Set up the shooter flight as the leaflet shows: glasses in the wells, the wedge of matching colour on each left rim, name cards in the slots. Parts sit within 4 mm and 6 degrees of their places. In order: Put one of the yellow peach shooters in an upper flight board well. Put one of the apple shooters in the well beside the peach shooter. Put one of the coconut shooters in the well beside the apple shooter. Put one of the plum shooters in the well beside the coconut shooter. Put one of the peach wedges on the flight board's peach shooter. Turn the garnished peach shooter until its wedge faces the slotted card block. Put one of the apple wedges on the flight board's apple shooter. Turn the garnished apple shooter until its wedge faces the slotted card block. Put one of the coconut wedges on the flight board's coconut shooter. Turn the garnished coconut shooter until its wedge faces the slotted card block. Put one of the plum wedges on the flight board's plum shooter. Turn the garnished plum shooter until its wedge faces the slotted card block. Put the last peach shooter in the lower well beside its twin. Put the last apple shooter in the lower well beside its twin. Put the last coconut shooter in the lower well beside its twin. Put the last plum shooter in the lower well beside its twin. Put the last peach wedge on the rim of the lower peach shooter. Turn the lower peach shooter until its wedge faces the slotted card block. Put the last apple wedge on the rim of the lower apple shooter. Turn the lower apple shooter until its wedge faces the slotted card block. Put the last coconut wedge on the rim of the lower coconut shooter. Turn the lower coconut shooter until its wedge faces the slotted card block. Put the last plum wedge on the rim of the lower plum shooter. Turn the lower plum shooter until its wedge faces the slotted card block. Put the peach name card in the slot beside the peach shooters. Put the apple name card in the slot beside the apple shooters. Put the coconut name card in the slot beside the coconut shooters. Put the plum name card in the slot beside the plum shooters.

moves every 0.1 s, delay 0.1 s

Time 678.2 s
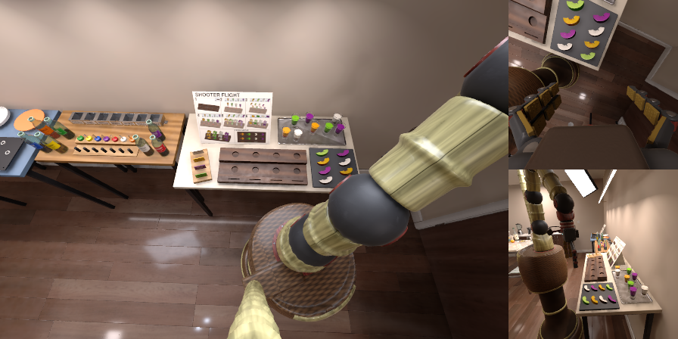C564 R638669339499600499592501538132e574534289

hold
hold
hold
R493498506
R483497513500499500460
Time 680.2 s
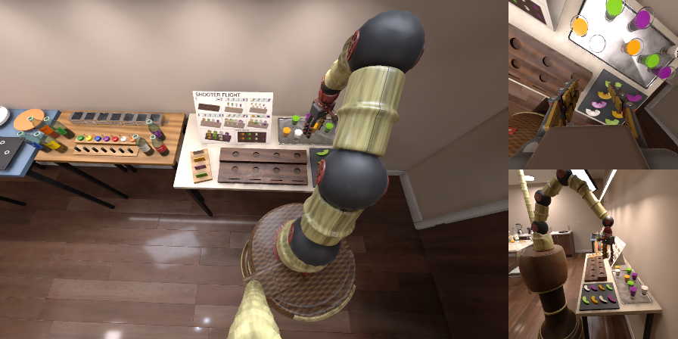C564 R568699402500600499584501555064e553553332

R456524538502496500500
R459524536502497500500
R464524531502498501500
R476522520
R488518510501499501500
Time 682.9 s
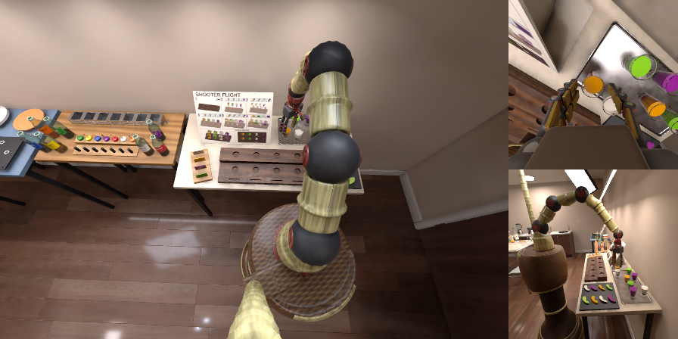C564 R548726422500600499581501559064e544578352

R499503498
R500501498
hold
hold
hold
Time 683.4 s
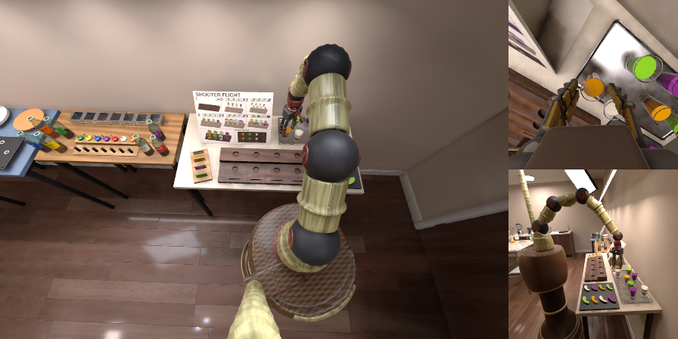C564 R548728422500600500581500559060e544579353

hold
hold
hold
R499498499500500500494
hold
hold
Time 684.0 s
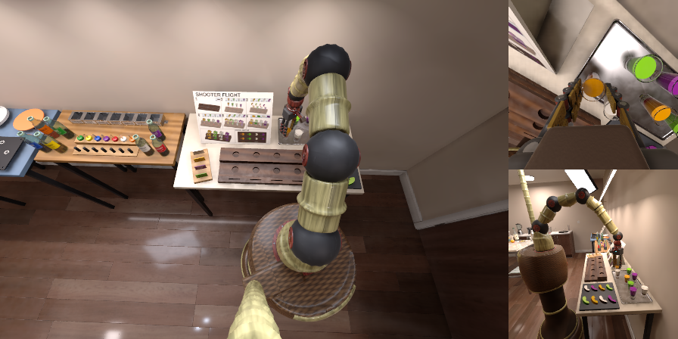C564 R548728422500600500581500559049e544579353

hold
hold
hold
R499485498
R496471496500501500500
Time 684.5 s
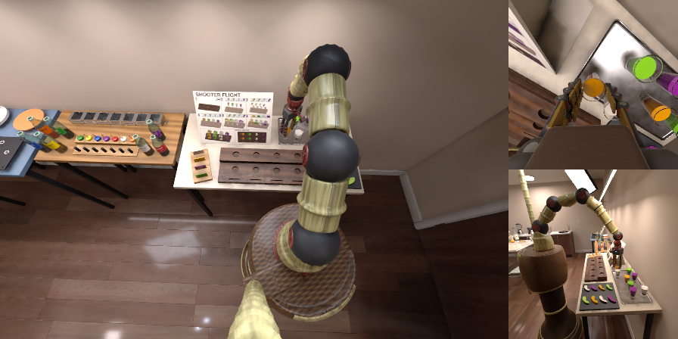C564 R548727421500600500581500559049e544578352

R483461490500504500500
R468461481500506500500
R456467476500507499500
R449474473499508500500
R447481471499510501500
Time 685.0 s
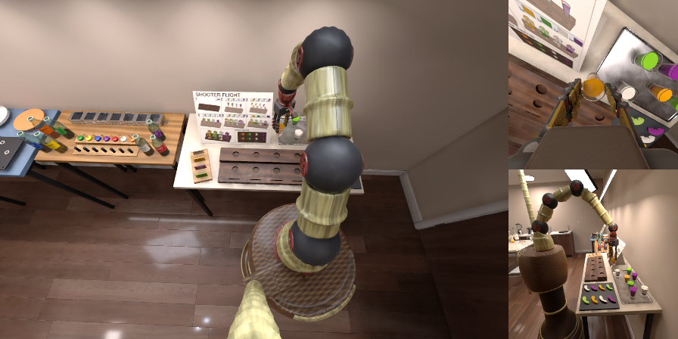C564 R530709413501600501587499550049e534562341

R447485471499510501500
R446488470499510501500
R445489469499511501500
R445492469499511501500
R445494469500510501500
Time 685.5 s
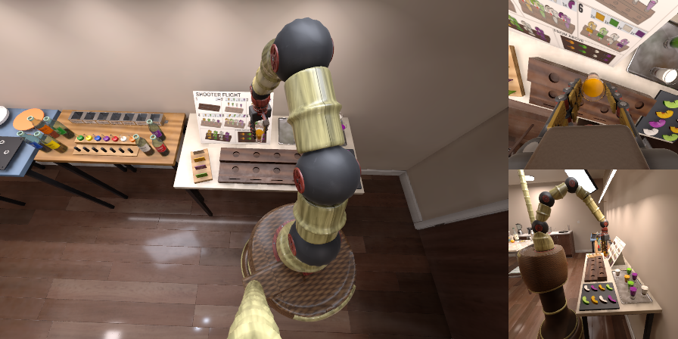C564 R501703397501600500595499531049e519554330

R445498470500509501500
R447500472499507501500
R458505477499506501500
R470509483500504501500
R485516491
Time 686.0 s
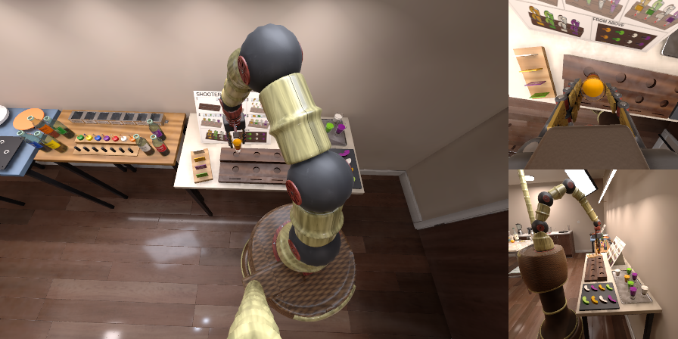C564 R477705384501600501598499519049e507554325

R497519497499501501500
R502516499
R502510500
hold
hold
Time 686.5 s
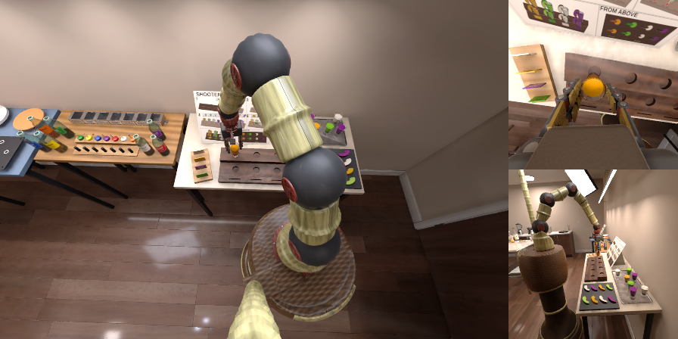C564 R475713383500600499598500518049e504559328

hold
hold
hold
hold
R502499500
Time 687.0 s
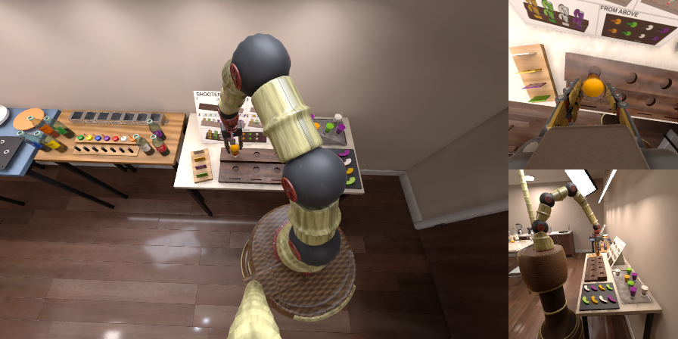C564 R475713383500600500598500518049e504559328

R503499501
R502498501
hold
hold
hold
hold
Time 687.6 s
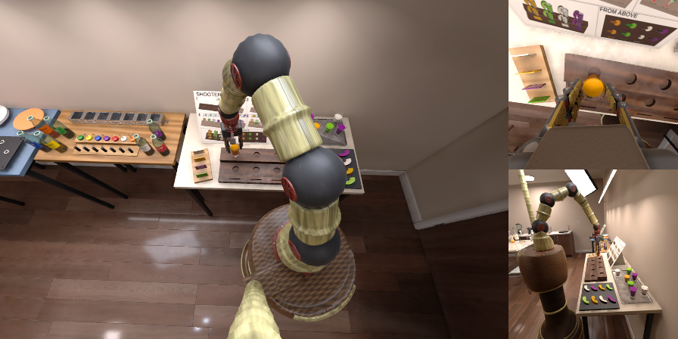C564 R475713384500600500598500518049e504559328

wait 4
R502498501
R502499503
R502500504
R502501504
R502501504
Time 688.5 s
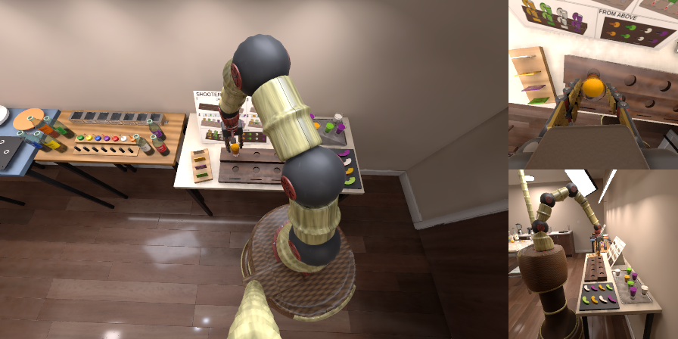C564 R476714385500600499598500518049e504560330

R502500503
R502500501
R501502500
R501503499
R501502499
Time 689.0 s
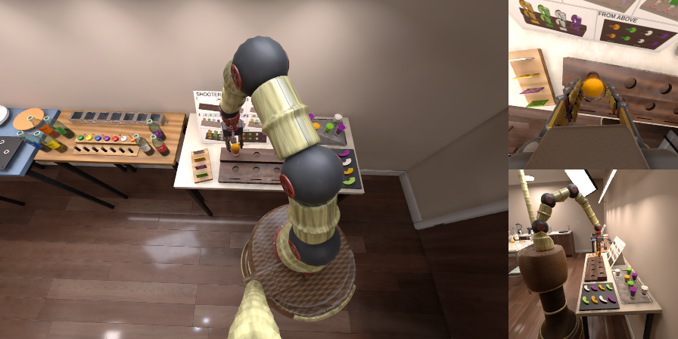C564 R476716386500600499598500518049e504562331

R502503499
R502503500
R501503500
R501502500
R501502499
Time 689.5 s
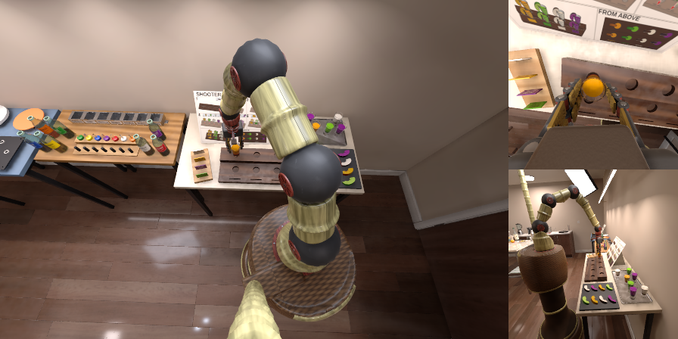C564 R476719386500600499598500518049e503564332

R501501499
R501501499
R502502499
R501498499
hold
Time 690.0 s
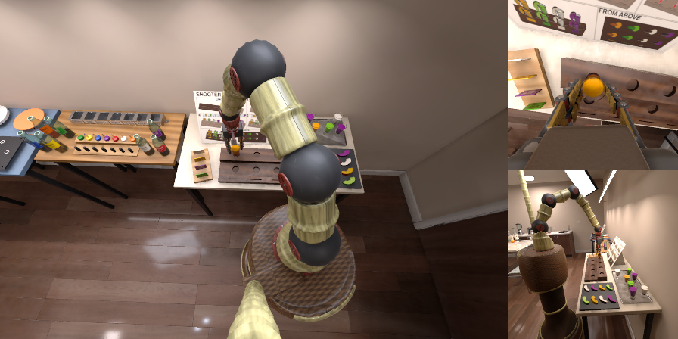C564 R476719387500600500598500518049e503564333

R501498500
hold
hold
hold
R502499499500500500515
hold
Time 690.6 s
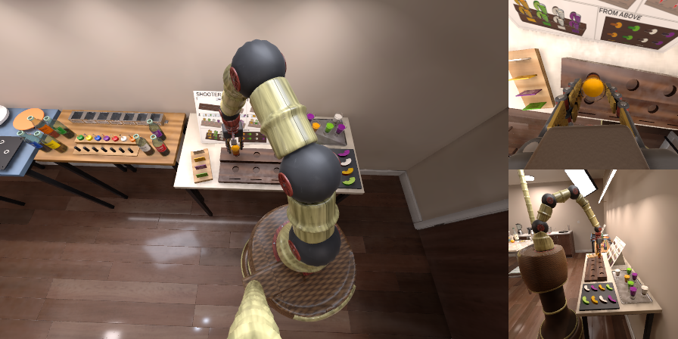C564 R476719387500600500598500518049e503564332

hold
hold
hold
hold
hold
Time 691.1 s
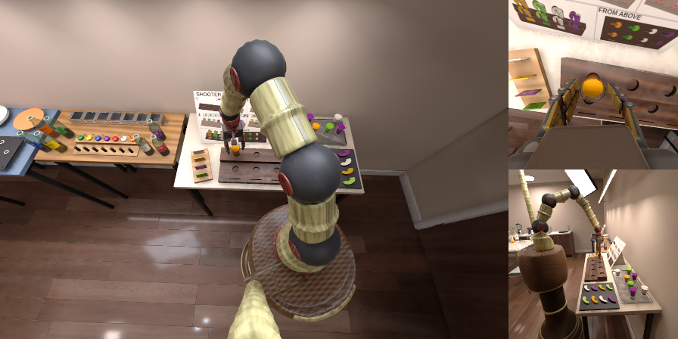C564 R476720386500600499598500518064e503564332

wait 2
R501486499
R503474500
R514472504501498500500
R528478507500497500500
R543484513500495500500
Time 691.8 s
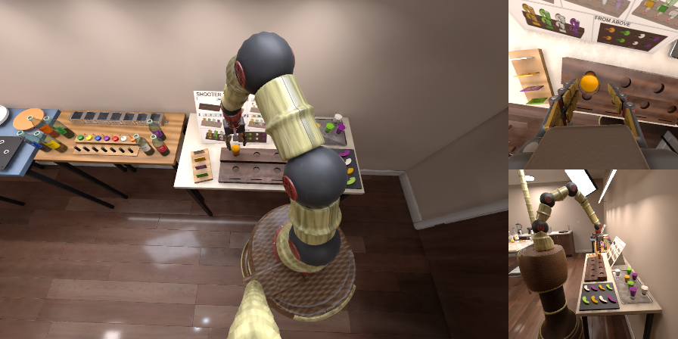C564 R482710388500600500598500521064e509557329

R555488518500493500500
R561492519500492500500
R561493519500492500500
R561495518500491499500
R561496519500491499500
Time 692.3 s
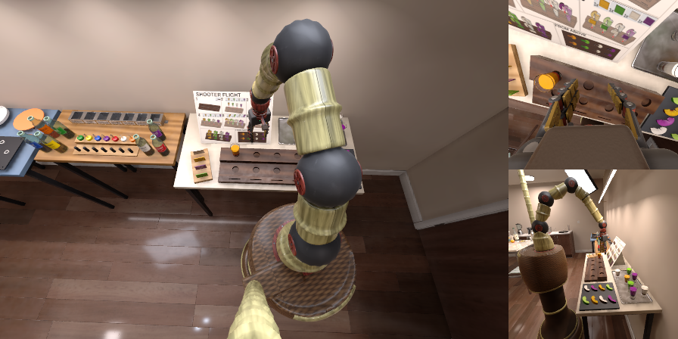C564 R512706398499600500594501535064e525555332

R561498519501490499500
R561499519501490498500
R561499519500490498500
R561499519500489499500
R561500519501489499500
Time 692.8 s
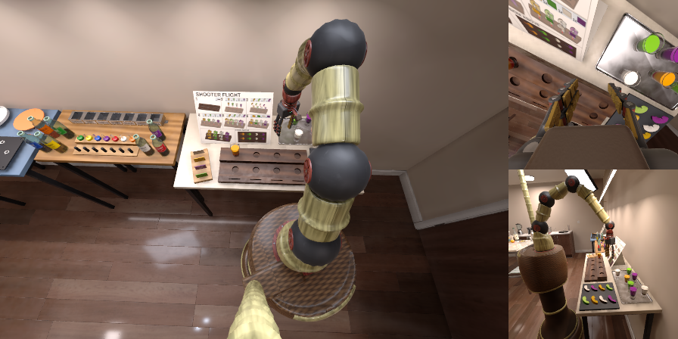C564 R545706409499600499585501553064e542559338

R560502518501490499500
R560502518501490499500
R560502519501490498500
R559503519501490498500
R559504519501491499500
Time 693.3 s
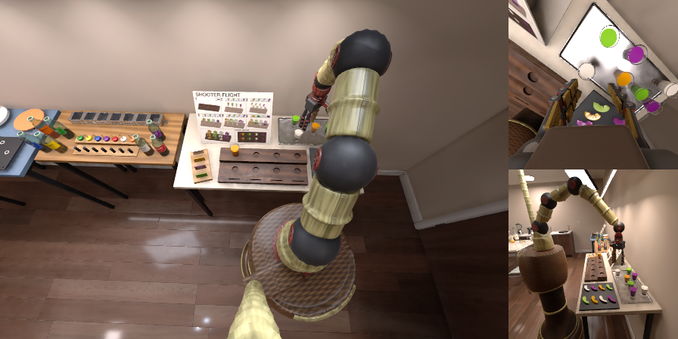C564 R578708420499600500573501568064e559567344

R559504519501492499500
R559505518501492499500
R554507516501493499500
R545510514501495498500
R528512509501497498500
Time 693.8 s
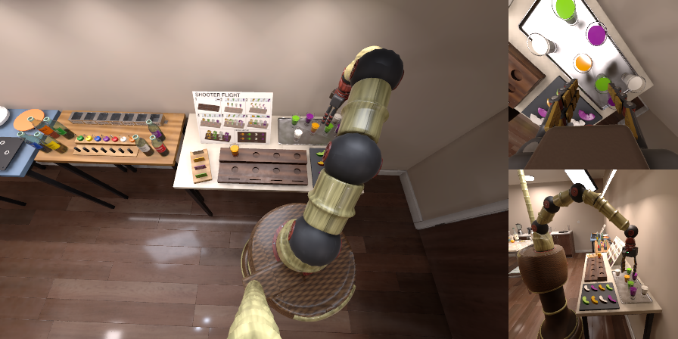C564 R607712429499600500563501577064e574582349

R513512504
R503510501501499499500
R499507499
R499503499
hold
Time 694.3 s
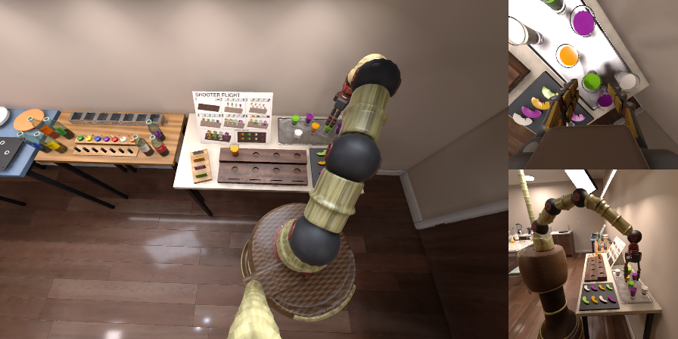C564 R611718431500600501562500578064e577587351

hold
hold
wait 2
R498497498
R497497497
hold
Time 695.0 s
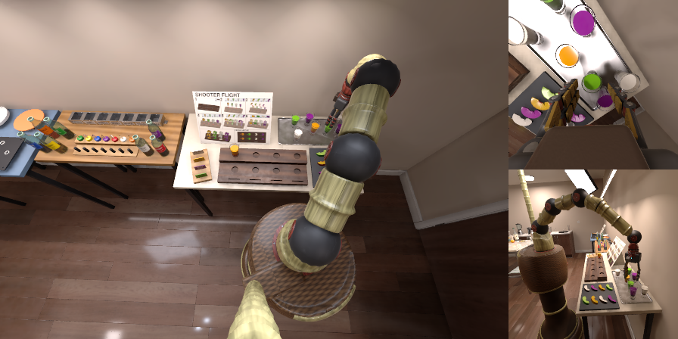C564 R610718430500600501562500578064e576586351

hold
hold
R499505497
R498513497
R498518497
R499517498
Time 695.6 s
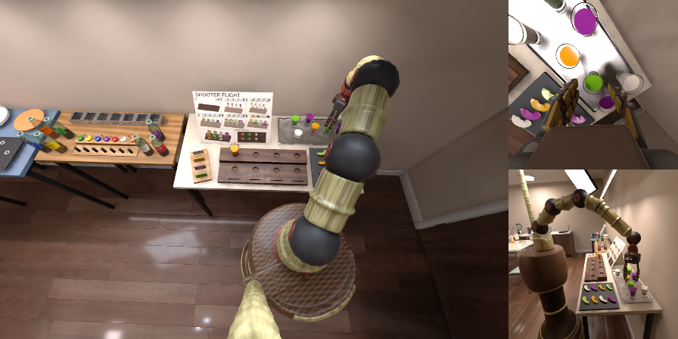C564 R610722430500600501562500578064e577590352

R500513498
R500507499500500500481
R499503498
R499501498
hold
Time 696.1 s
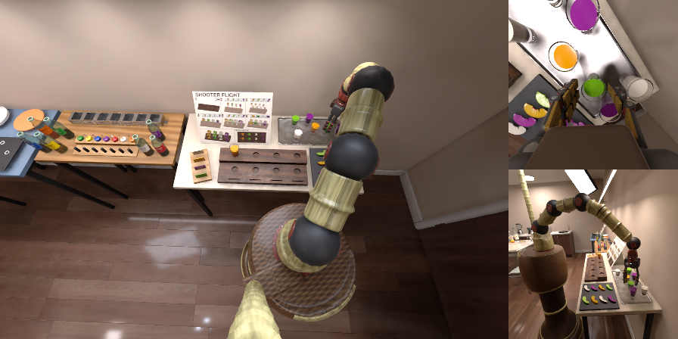C564 R610728430500600500562500578064e577593353

hold
hold
hold
hold
hold
